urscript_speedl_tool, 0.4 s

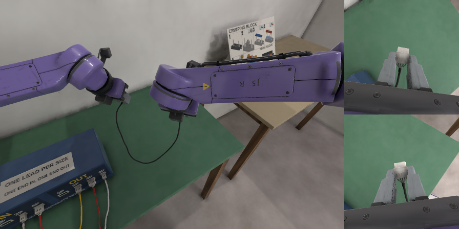R 32 366 346, 14 85 50, 96 0 -27, 24. L -168 369 408, 14 86 49, 96 0 -27, 24. Base. Camera 612, 0 74 67, 100 0 0

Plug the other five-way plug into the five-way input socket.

speedl(in_tool([0.000, 0.000, 0.000, 0.00, 0.00, 0.00]), a=5) # right
rq_move(254) # right
speedl(in_tool([0.000, 0.000, 0.000, 0.00, 0.00, 0.00]), a=5) # left
rq_move(254) # left
set_base([-0.131, -0.001, 0.040])
